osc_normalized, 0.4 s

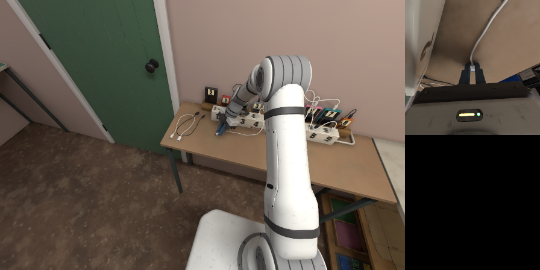R 564 255 17, -26 31 -92, -76 -65 0, 11. Base. Camera -4 173 705, 59 19 -78, 30 -95 0

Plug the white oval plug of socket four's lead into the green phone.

[0.003, -0.004, 0.170, -0.100, -0.424, 0.065, 0.89, 0.000, 0.000, 0.000]
